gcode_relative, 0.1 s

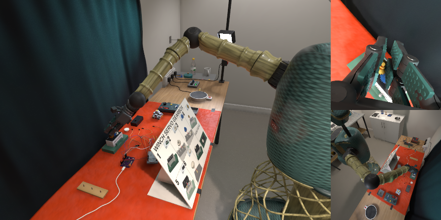R 946 -202 113, 71 19 -68, 27 -96 0, 11. Base. Camera 594 616 701, 5 -87 -50, -100 -3 -5

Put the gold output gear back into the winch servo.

G91 G1 X-0.3 Y0.2 Z0.0 A0.0 B0.0 C0.0 S21.8
